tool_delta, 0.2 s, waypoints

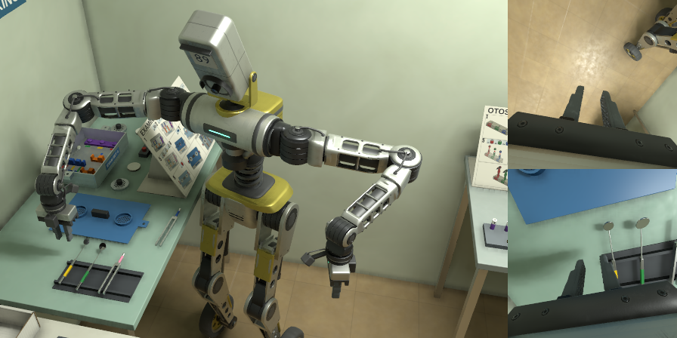R -612 1201 1238, -1 100 1, 97 1 -23, 26. L 203 1156 979, 0 100 -1, 1 1 100, 29. Base. Camera 2105, -1 61 79, 100 1 0

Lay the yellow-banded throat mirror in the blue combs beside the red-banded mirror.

R435537503501499500500 L500500500500501499500
